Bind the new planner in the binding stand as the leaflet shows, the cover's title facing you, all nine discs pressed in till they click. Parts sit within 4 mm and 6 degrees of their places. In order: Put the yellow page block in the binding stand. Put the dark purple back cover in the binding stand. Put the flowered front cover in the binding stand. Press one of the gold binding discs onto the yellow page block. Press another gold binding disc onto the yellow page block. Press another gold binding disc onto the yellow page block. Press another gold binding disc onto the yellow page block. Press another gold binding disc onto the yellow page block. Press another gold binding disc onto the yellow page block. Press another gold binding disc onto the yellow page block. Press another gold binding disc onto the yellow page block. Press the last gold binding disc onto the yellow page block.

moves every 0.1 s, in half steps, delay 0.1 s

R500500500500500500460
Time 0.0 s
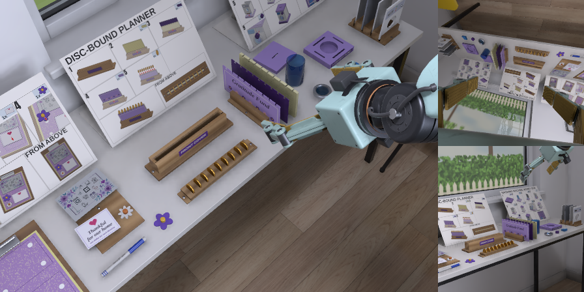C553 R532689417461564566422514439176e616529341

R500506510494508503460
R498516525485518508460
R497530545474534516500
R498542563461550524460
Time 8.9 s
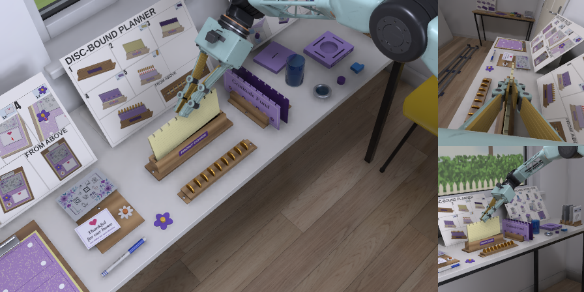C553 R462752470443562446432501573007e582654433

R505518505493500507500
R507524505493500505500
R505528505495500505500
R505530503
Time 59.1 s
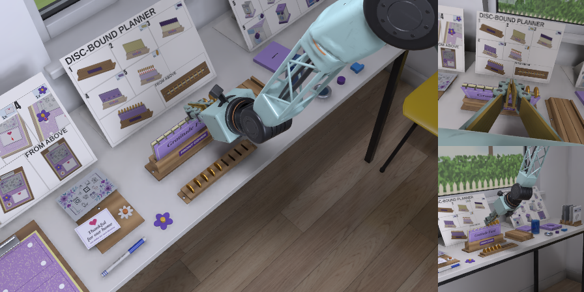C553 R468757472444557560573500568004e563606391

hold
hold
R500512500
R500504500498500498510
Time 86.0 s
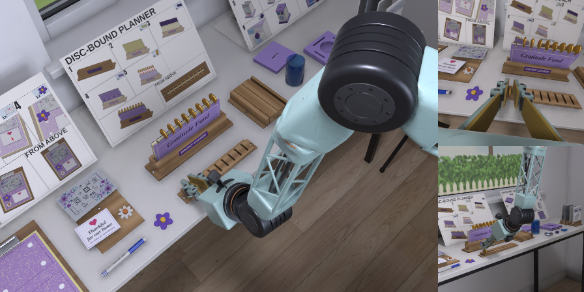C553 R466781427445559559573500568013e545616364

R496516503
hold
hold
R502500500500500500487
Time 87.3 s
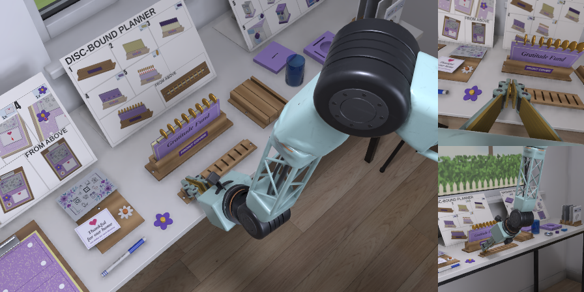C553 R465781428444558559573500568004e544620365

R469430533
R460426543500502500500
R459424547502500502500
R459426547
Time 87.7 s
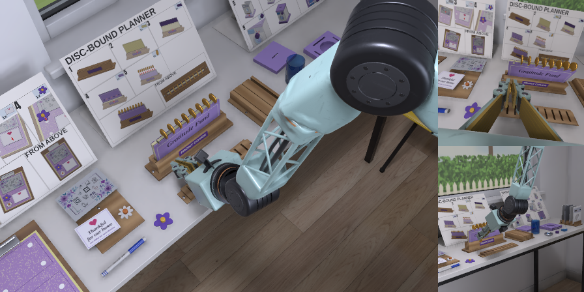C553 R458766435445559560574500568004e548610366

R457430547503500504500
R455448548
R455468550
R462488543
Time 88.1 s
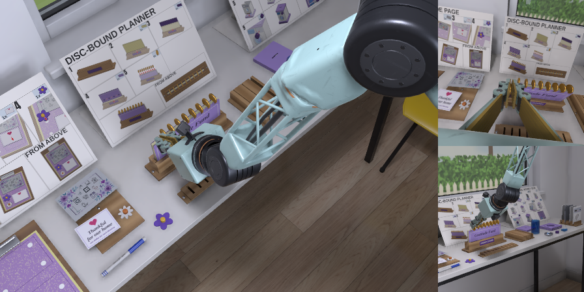C553 R449754445445558560574500567004e552604369

R475500530503498504500
R486506514
R497504505
hold
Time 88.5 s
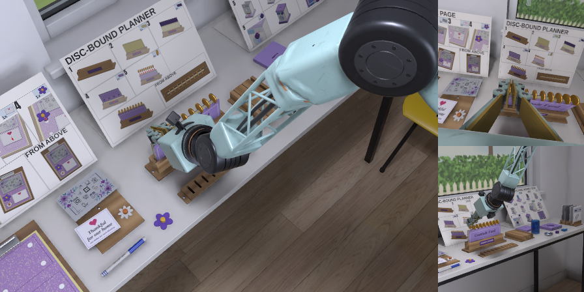C553 R444753451444557560573500568004e552608372

hold
R500508500
R502512498
R502520498
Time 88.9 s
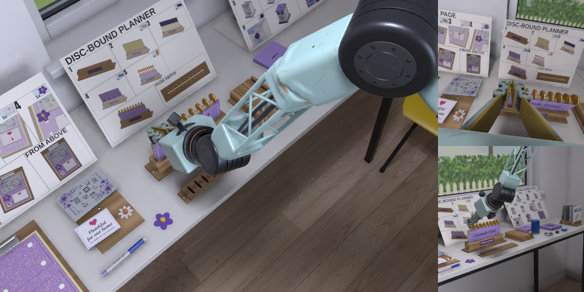C553 R444754450444557561573500568004e552608372

R500522500
R498522500
R500518500
R502516498
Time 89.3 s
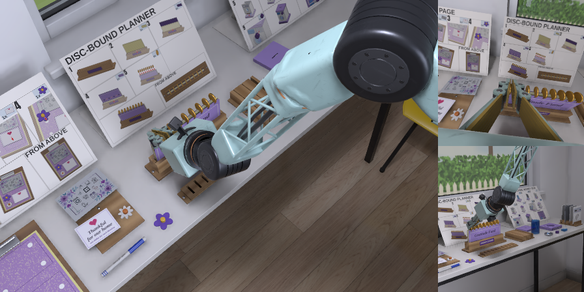C553 R444757450444556561573500568004e550611373

hold
R502516500
hold
hold
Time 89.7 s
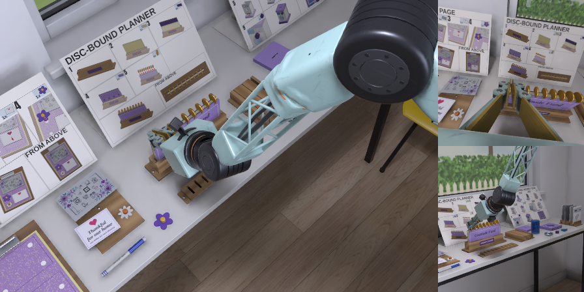C553 R444757450443555561573500568004e550611372

R500508500
R500502500498500498510
R500500500498500498507
hold
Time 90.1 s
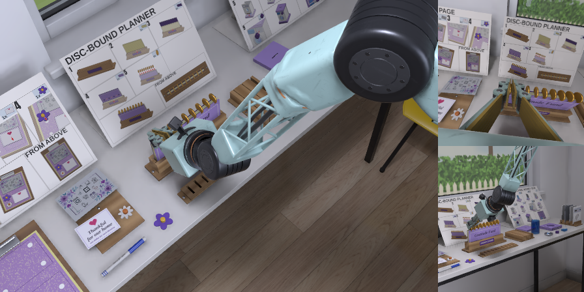C553 R444757450444556561573500568005e551611372

hold
R504498499
R514492488
R526484473500500500540
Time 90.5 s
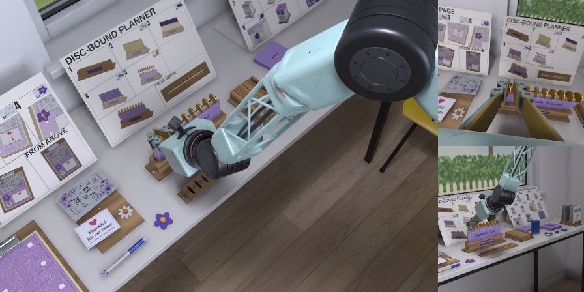C553 R445757450444557560573500568013e551610372

R540472457500500500540
R548464446500500500540
R553456441500502498540
R554454443500502498540
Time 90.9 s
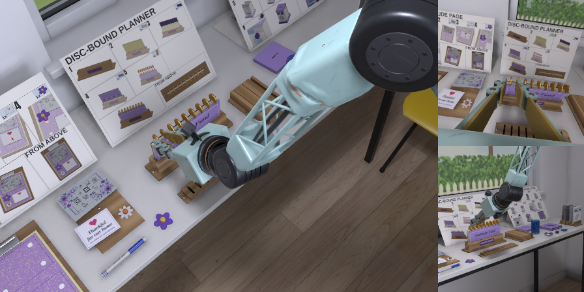C553 R454751440443556560573501568035e553601368

R550454445500502498528
R547460450
R534470462
R524480476
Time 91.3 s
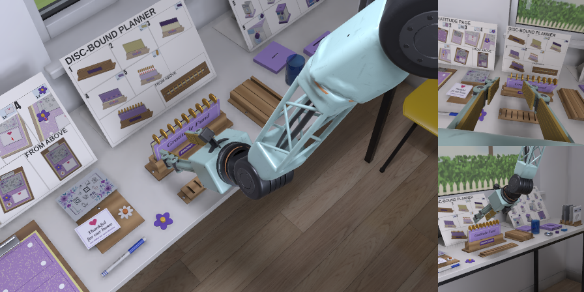C553 R464742429443556560573501568070e558588361

R510490488
hold
hold
hold
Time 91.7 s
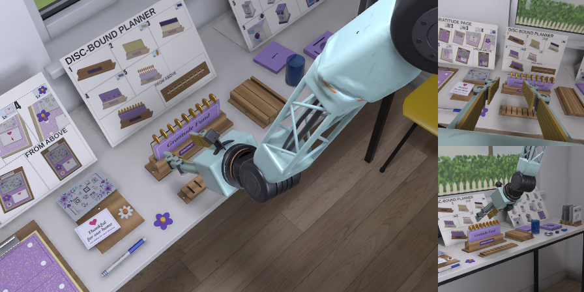C553 R466740426444557560573500568070e560584358

hold
hold
hold
hold
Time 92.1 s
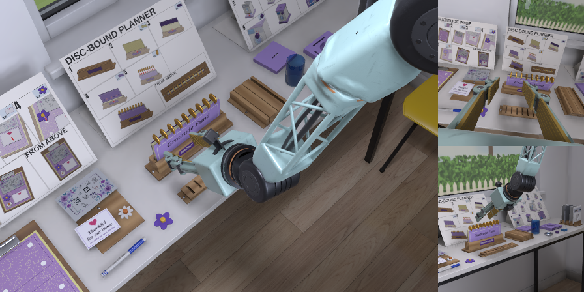C553 R466740426444557561574500568070e560584358

hold
hold
hold
hold
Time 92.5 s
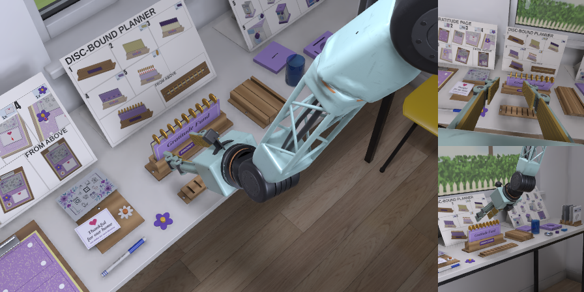C553 R466740426444557561574500568070e560584358

done
